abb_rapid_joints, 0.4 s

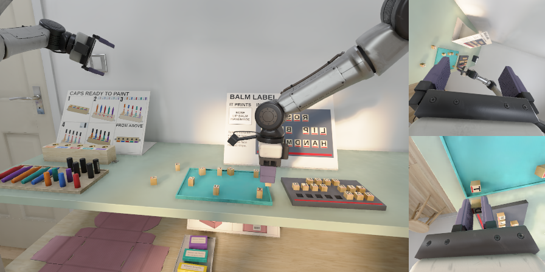R joints 21 51 -97 105 20 -54 -19, 171 -263 873, 0 0 -100, 98 20 0, 19. L joints -42 11 40 136 92 -74 22, 224 328 1194, 62 -66 -42, 27 -32 91, 94. Torso joints 724. Base. Camera -434 -331 1151, 89 38 -27, 39 -92 0
T_ROB_R: MoveAbsJ [20.9,51.4,-96.5,105.5,19.6,-54.3,-19.3], vmax, fine, tool0;
T_ROB_R: g_MoveTo 18.8;
T_ROB_L: MoveAbsJ [-41.8,11.0,40.2,136.1,92.3,-74.3,22.5], vmax, fine, tool0;
T_ROB_L: g_MoveTo 94.0;
Set_torso [723.9];
Set_base [0.0,0.0,0.0];

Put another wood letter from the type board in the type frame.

T_ROB_R: MoveAbsJ [27.5,60.8,-99.6,97.3,31.4,-38.7,-36.1], vmax, fine, tool0;
T_ROB_R: g_MoveTo 10.0;
T_ROB_L: MoveAbsJ [-41.8,11.0,40.2,136.2,92.3,-74.3,22.5], vmax, fine, tool0;
Set_base [-0.2,0.1,0.0];
